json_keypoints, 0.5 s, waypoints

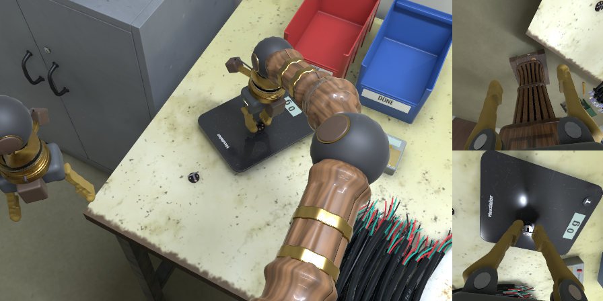R 569 -461 56, 9 3 -99, 27 -96 -1, 18. L 426 -60 193, 0 0 -100, 0 -100 0, 100. Camera 15 -222 897, 51 -15 -85, -29 -96 0
{"right": {"points": [557.8, -465.4, 175.2, 564.1, -443.0, 55.9, 574.3, -479.8, 55.7]}, "left": {"points": [426.3, -60.4, 313.2, 426.3, -120.3, 193.2, 426.1, -0.3, 193.2]}}

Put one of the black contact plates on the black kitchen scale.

{"right": {"points": [560.2, -466.9, 156.9, 569.4, -453.8, 37.5, 574.8, -473.3, 37.5]}, "left": {"points": [426.1, -60.4, 313.2, 426.2, -120.3, 193.2, 426.0, -0.3, 193.3]}}
